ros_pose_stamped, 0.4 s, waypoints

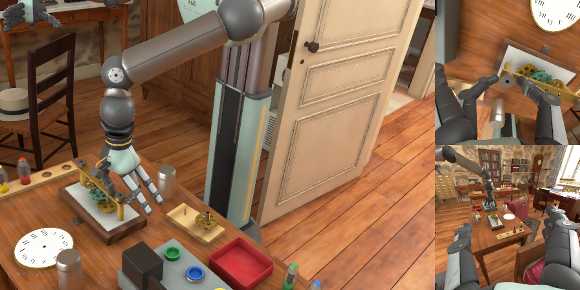R 536 -347 358, 41 91 -7, 91 -40 8, 126, tips 0 -75 145, 23 74 147, 0 74 147, -23 74 147. L 630 268 117, -1 0 -100, 30 -95 0, 32, tips 0 26 145, 23 -102 129, 0 -23 147, -23 -102 129. Base. Camera 1090 978 791, -64 -57 -52, -71 70 10
right_pose: {position: {x: 0.5359, y: -0.3470, z: 0.3577}, orientation: {x: -0.597, y: -0.423, z: -0.587, w: 0.346}}
right_gripper: {position: 0.1261}
right_thumb: {thumb_x: 0.0000, thumb_y: -0.0753, thumb_z: 0.1451}
right_index: {index_x: 0.0230, index_y: 0.0736, index_z: 0.1467}
right_middle: {middle_x: 0.0000, middle_y: 0.0736, middle_z: 0.1467}
right_ring: {ring_x: -0.0230, ring_y: 0.0736, ring_z: 0.1467}
left_pose: {position: {x: 0.6300, y: 0.2678, z: 0.1173}, orientation: {x: 0.988, y: 0.152, z: -0.003, w: 0.002}}
left_gripper: {position: 0.0317}
left_thumb: {thumb_x: 0.0000, thumb_y: 0.0259, thumb_z: 0.1452}
left_index: {index_x: 0.0230, index_y: -0.1024, index_z: 0.1291}
left_middle: {middle_x: 0.0000, middle_y: -0.0234, middle_z: 0.1467}
left_ring: {ring_x: -0.0230, ring_y: -0.1024, ring_z: 0.1293}
base: {forward: 0.0000, left: 0.0000, turn_left: 0.000}

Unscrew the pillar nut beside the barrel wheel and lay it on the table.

right_pose: {position: {x: 0.5357, y: -0.3471, z: 0.3575}, orientation: {x: -0.597, y: -0.423, z: -0.587, w: 0.346}}
left_pose: {position: {x: 0.6287, y: 0.2684, z: 0.1157}, orientation: {x: 0.979, y: -0.203, z: -0.002, w: 0.003}}
left_gripper: {position: 0.0238}
left_thumb: {thumb_x: 0.0000, thumb_y: 0.0199, thumb_z: 0.1452}
left_index: {index_x: 0.0230, index_y: -0.1026, index_z: 0.1299}
left_middle: {middle_x: 0.0000, middle_y: -0.0184, middle_z: 0.1467}
left_ring: {ring_x: -0.0230, ring_y: -0.1027, ring_z: 0.1291}
base: {forward: 0.0001, left: -0.0002, turn_left: 0.000}
